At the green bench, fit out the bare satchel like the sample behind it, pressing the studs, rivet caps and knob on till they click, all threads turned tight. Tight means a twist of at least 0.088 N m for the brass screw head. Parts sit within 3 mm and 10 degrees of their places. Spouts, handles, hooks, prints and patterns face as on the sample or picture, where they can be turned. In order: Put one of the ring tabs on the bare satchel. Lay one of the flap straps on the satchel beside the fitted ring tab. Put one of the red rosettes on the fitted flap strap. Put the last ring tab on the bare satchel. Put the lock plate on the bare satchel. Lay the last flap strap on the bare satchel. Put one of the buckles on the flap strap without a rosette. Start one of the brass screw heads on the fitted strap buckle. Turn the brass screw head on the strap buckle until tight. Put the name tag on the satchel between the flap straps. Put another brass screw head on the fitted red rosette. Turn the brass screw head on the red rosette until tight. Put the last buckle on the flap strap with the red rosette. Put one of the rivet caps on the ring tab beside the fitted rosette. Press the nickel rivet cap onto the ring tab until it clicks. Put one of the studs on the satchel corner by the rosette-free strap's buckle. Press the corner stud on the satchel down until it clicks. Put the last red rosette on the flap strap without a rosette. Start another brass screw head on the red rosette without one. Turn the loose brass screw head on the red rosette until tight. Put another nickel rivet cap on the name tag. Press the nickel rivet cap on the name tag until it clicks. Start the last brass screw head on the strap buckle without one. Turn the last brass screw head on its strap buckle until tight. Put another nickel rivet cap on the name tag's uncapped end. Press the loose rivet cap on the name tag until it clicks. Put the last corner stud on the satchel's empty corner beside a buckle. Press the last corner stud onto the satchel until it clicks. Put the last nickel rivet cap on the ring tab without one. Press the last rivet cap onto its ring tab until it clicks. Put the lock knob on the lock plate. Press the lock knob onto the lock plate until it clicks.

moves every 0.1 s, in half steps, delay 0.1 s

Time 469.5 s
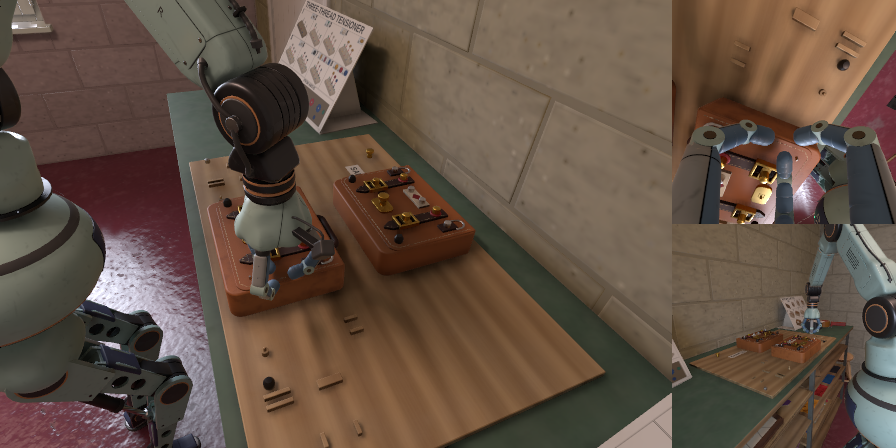C538 R485603349500600500403500477024t500480633i517510633m483510632e425483381

R493528405498526499500
R493526415498524499500
R493522429498520499500
R495514448498516499500
R497510466497512501500
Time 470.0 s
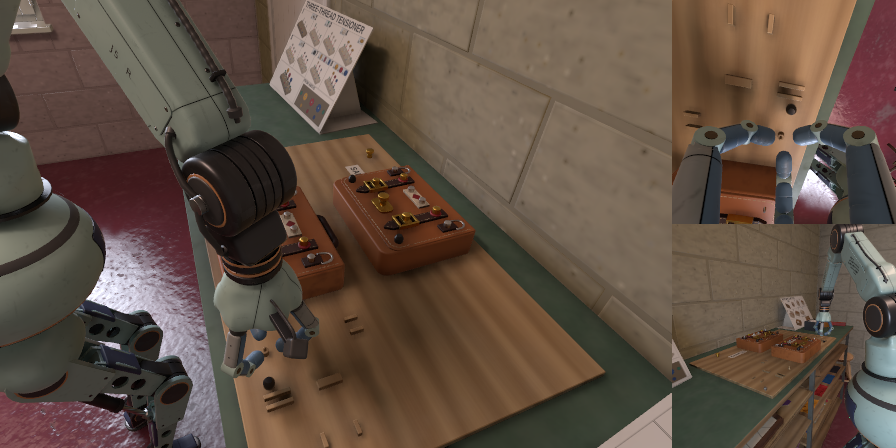C538 R483610325501600500400501500023t500481633i517510633m483510632e429491366

R498506482
hold
R500500500500500500500
hold
R500502500t500498500i501501500m499501500
R502512501
